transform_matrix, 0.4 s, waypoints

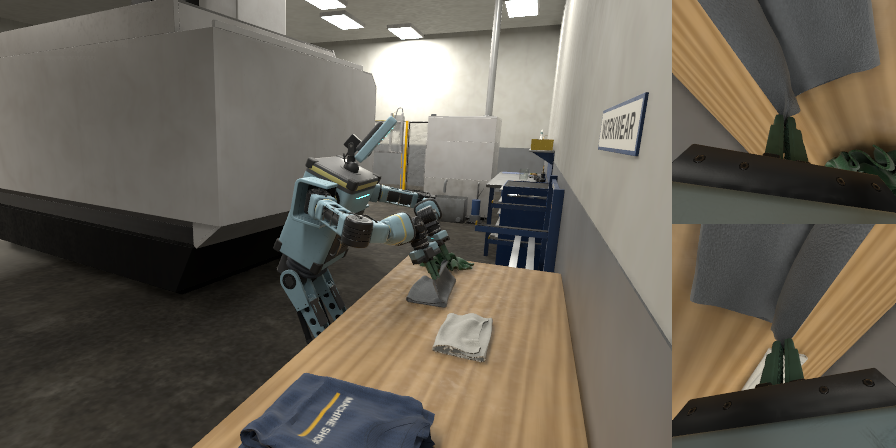R 531 -180 920, 48 0 -88, 61 72 34, 5. L 531 89 922, 49 0 -87, -62 71 -35, 4. Base. Camera 809 -1795 1449, -39 90 -20, 91 40 2
right matrix: -0.630 0.612 0.478 0.531 0.698 0.716 0.005 -0.180 -0.339 0.337 -0.878 0.920; gripper: 0.005
left matrix: -0.612 -0.617 0.494 0.531 -0.709 0.706 0.004 0.089 -0.351 -0.348 -0.869 0.922; gripper: 0.004
base: 0.000 0.000 0.000

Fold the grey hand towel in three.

right matrix: -0.575 0.554 0.602 0.515 0.697 0.717 0.005 -0.182 -0.429 0.422 -0.799 0.908; gripper: 0.007
left matrix: -0.548 -0.564 0.618 0.517 -0.709 0.705 0.015 0.090 -0.444 -0.430 -0.786 0.909; gripper: 0.000
